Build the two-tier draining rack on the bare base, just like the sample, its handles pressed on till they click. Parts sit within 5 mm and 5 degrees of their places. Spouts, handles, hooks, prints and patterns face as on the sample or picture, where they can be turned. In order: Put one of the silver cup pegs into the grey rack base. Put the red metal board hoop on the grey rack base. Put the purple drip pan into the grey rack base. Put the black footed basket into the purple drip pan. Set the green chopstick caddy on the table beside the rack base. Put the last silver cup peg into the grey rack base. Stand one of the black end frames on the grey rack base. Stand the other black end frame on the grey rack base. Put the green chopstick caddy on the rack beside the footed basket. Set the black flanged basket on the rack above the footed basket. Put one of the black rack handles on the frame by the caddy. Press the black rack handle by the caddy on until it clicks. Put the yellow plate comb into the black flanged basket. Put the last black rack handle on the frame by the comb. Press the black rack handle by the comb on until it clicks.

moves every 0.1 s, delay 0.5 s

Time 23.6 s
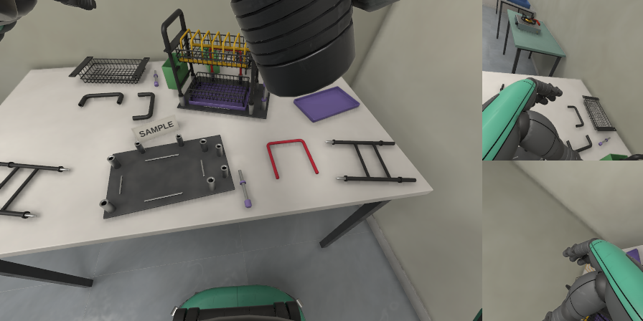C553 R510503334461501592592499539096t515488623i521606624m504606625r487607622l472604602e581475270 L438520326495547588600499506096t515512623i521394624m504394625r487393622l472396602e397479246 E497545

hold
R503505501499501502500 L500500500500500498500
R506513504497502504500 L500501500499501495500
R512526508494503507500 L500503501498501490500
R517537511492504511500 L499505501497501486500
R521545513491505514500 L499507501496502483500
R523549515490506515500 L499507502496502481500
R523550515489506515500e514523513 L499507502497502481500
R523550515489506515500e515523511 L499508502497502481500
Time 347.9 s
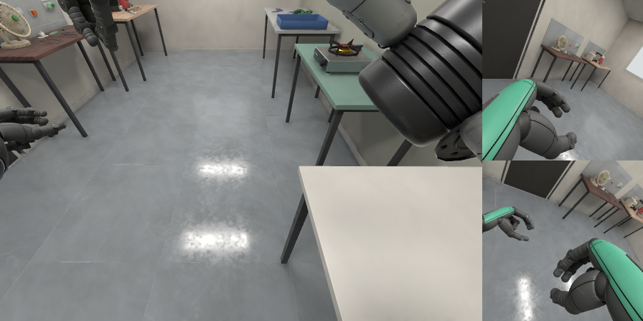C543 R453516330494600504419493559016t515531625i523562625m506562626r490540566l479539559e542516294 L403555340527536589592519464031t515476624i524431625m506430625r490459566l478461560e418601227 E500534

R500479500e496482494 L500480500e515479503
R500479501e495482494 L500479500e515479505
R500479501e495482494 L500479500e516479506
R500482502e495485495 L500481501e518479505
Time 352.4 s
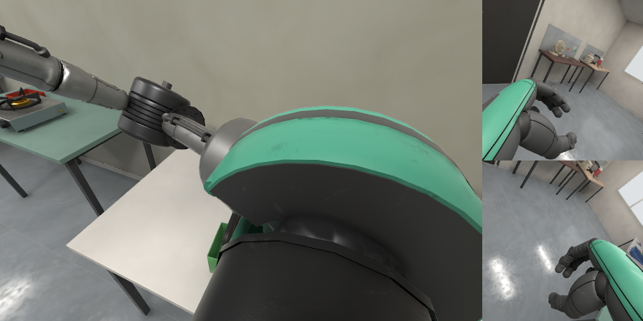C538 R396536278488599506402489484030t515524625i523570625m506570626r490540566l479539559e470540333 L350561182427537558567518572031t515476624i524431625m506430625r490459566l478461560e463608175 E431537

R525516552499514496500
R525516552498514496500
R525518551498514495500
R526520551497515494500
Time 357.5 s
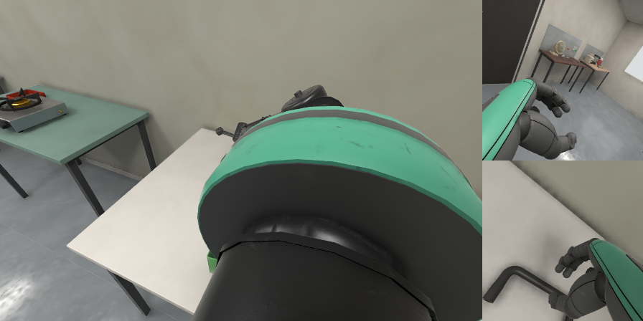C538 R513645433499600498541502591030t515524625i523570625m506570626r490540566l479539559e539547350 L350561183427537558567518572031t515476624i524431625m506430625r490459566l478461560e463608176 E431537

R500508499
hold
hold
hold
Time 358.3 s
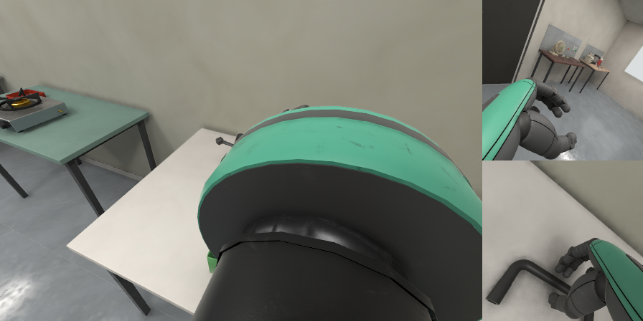C538 R513654433500600499541501591030t515524625i523570625m506570626r490540566l479539559e535556349 L350561183427537558567518572031t515476624i524431625m506430625r490459566l478461560e463608176 E431537

Rt500506500i500495500m500494500
Rt500507500i500495500m500494500
Rt500508499i500494500
Rt500503499i500494500m500500499
Rt501508497i500498499m500496498
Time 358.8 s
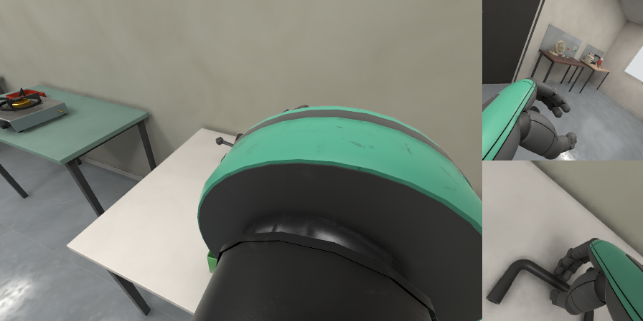C538 R513654433499600499541501591019t515530625i523564626m506564626r490540566l479539559e535556349 L350561183427537558567518572031t515476624i524431625m506430625r490459566l478461560e464608176 E431537

Rt501515496i499496498m500493497r500501498l500500498
Rt502521494i499494497m499491497r500500497
Rt502521493i498492497l501500497
Rm499491496r500500497
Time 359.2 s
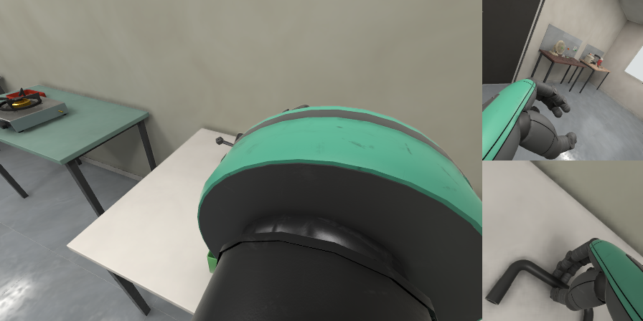C538 R513654433499600499541501591012t515532626i524559626m506559626r490540566l479539559e535556349 L350561183427537558567518572031t515476624i524431625m506430625r490459566l478461560e464608176 E431537

Rr500500497l501501497
Rr500500497
hold
Rr500500497l500500498
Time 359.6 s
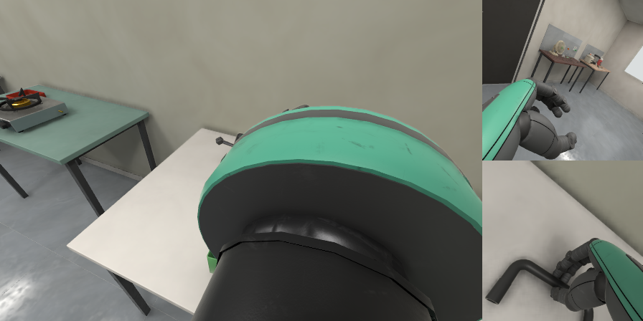C538 R513654433499600499541501591010t515534625i524559626m506559626r490540563l479539557e535556349 L350561183427537558567518572031t515476624i524431625m506430625r490459566l478461560e464608176 E431537

Rl501498500
Rt501515496m500493497
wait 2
Rt501515495
Ri499492497
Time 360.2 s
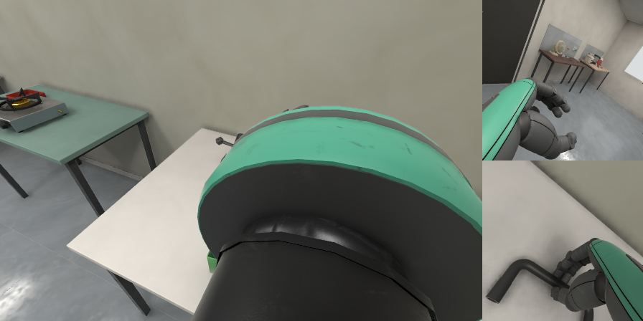C538 R513654433499600499541501591010t515534625i523559626m506559626r491540558l479539554e535556349 L350561183427537558567518572031t515476624i524431625m506430625r490459566l478461560e464608176 E431537

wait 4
R500496500
R500490500
R501482500
R501478500
R500479500
R500485500
R500492500
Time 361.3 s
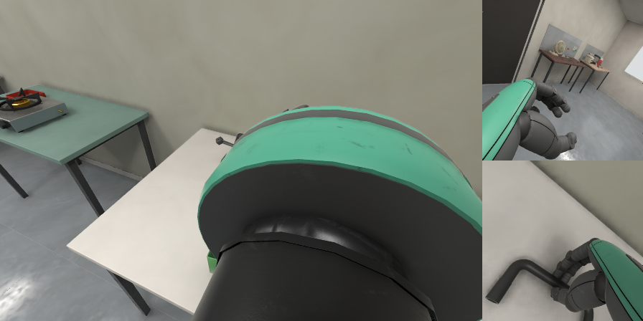C538 R513654433500600499541501591011t515533625i523559625m506559626r491540558l480538554e535555349 L350561183427537558567518572031t515476624i524431625m506430625r490459566l478461560e464608176 E431537

hold
hold
hold
R493494495500497502500
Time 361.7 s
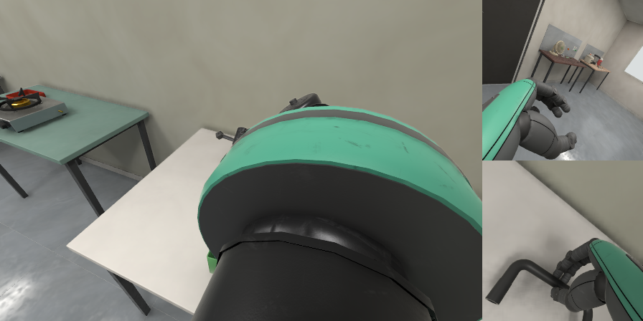C538 R513646433500600499541501591011t515533625i523559625m506559626r491540558l480538554e539548350 L350561183427537558567518572031t515476624i524431625m506430625r490459566l478461560e463608176 E431537

R486488490500494504500
R477478485500490505500
R469473480500486507500
R463468477501483508500
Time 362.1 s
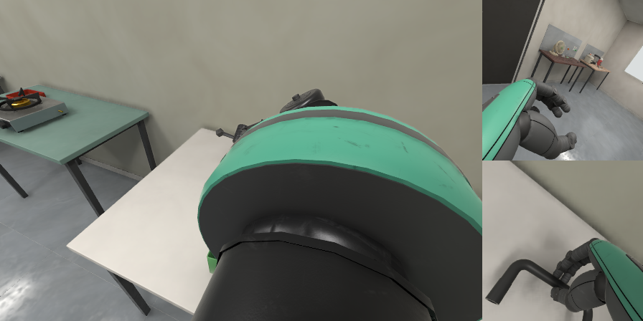C538 R513645433500600499541501591011t515533625i523559625m506559626r491540558l480538554e539547350 L350561182427537558567518572031t515476624i524431625m506430625r490459566l478461560e463608175 E431537

R461467475500482509500
R460467475500482509500e513474493
R459467475500482509500e511478493
R459468475501483509500e509483494
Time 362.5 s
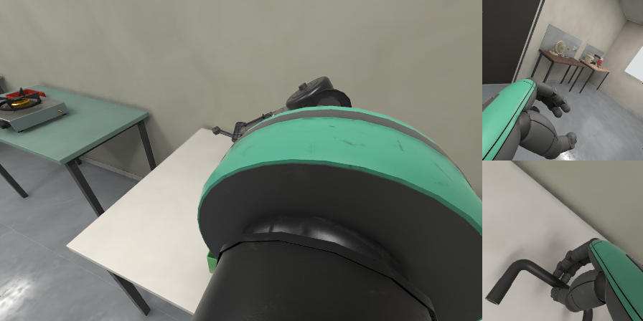C538 R504637428493600499529503596011t515533625i523559625m506559626r491540558l480538554e543538349 L350561182427537558567518572031t515476624i524431625m506430625r490459566l478461560e463608176 E431537

R459469476501482509500e506485495
R458469476501482509500
R458470475501482509500
R458470475501483510500
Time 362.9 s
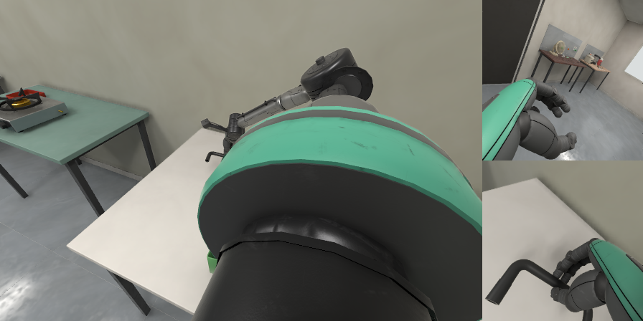C538 R487624419481598497504503600011t515533625i523559625m506559626r491540558l480538554e547526347 L350561183427537558567518572031t515476624i524431625m506430625r490459566l478461560e463608176 E431537

R458471475502483510500
R457471475502482510500
R456473474502482509500
R457474473503483509500
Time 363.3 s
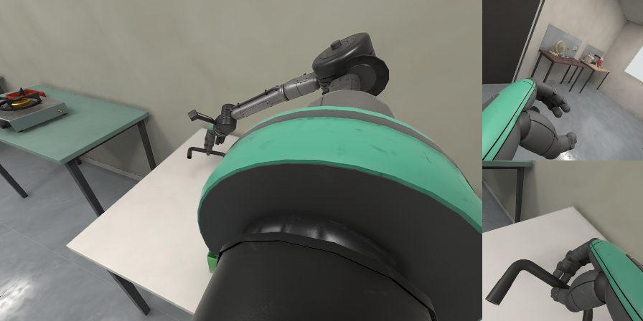C538 R470611409471595494479500598011t515533625i523559625m506559626r491540558l480538554e549521345 L350561183427537558567518572031t515476624i524431625m506430625r490459566l478461560e463608176 E431537

R457474472503483510500
R457474471504483510500
R457475470504483510500
R459475469504483511500
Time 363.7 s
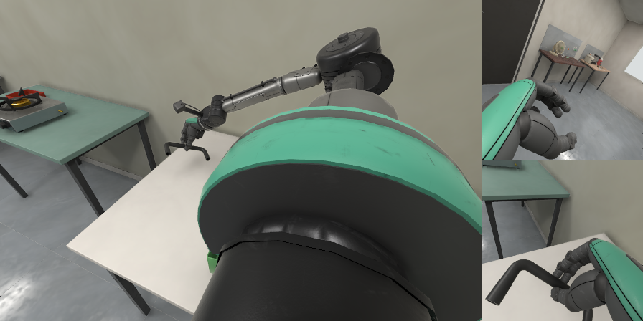C538 R452599399461591488456493590011t515533625i523559625m506559626r491540558l480538554e549520345 L350561183427537558567518572031t515476624i524431625m506430625r490459566l478461560e463608176 E431537

R460475468503484511500
R462474467503484512500
R463473465504484513500
R467473463504485513500
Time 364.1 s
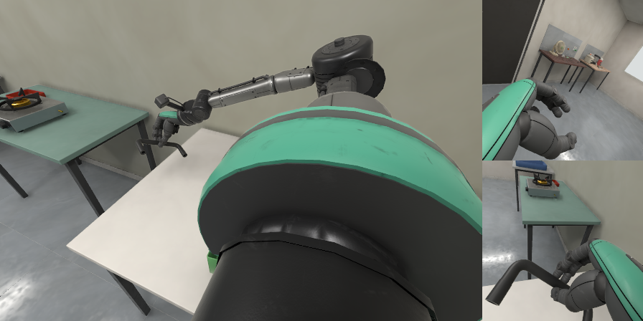C538 R436590389453587484440482578011t515533625i523559625m506559626r491540558l480538554e548522346 L350561182427537558567518572031t515476624i524431625m506430625r490459566l478461560e463608176 E431537

R469472461503486514500
R472471459502487515500
R474471459503487515500
R478471461503488515500
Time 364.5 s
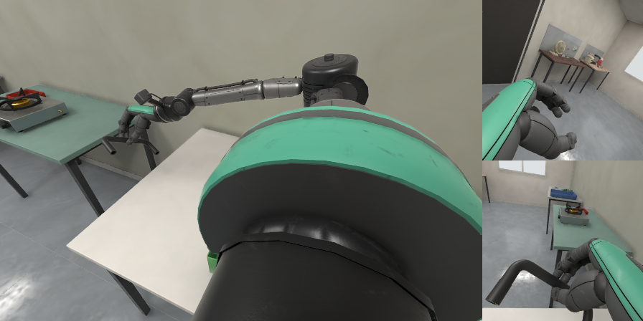C538 R418578374443579476427466560011t514533625i523559625m506559626r491540558l480538554e543531349 L350561182427537558567518572031t515476624i524431625m506430625r490459566l478461560e463608176 E431537

R481474464502490514500
R486480471501493511500
R490485480501495508500
R495491490501497504500
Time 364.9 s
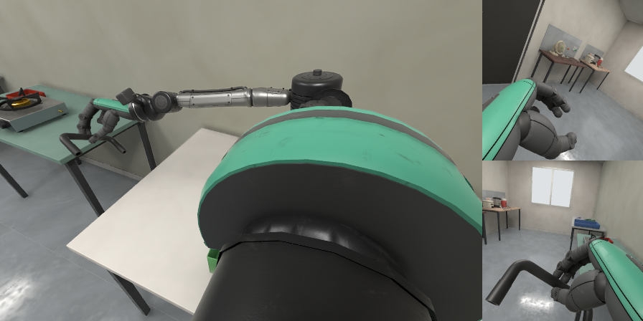C538 R407568360435569469426451546011t514533625i523559625m506559626r491540558l480538554e540537350 L350561182427537558567518572031t515476624i524431625m506430625r490459566l478461560e463608176 E431537

hold
hold
hold
hold
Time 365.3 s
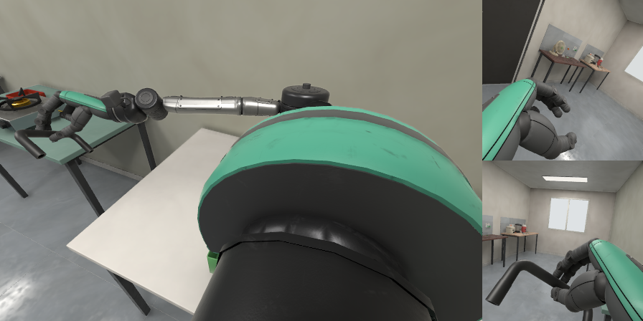C538 R400557346428558462431437535011t514533625i523559625m506559626r491540558l480538554e535545351 L350561183427537558567518572031t515476624i524431625m506430625r490459566l478461560e464608176 E431537

hold
B499500497
B498502488
B495504475
R501499499 B493507461
B490508449
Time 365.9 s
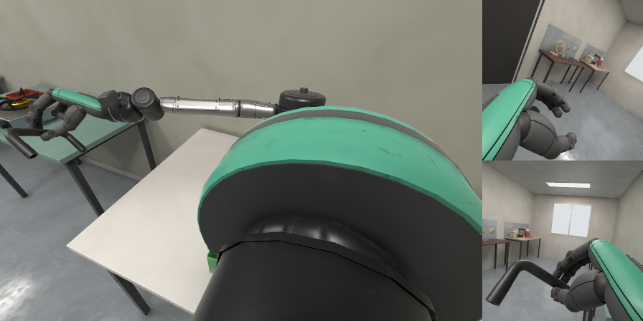C538 R399557345428558462431436534011t514533625i523559625m506559626r491540558l480538554e534546351 L350561182427537558567518572031t515476624i524431625m506430625r490459566l478461560e463608176 E431537

B488510438
B487511430
B486513423
B485514420
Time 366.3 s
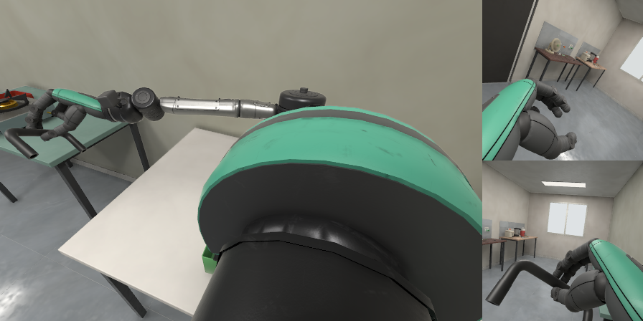C538 R399557345428558462431436534011t514533625i523559625m506559626r491540558l480538554e535546351 L350561182427537558567518572031t515476624i524431625m506430625r490459566l478461560e464608175 E431537

B485514418
B485513419
B486513423
B487512429
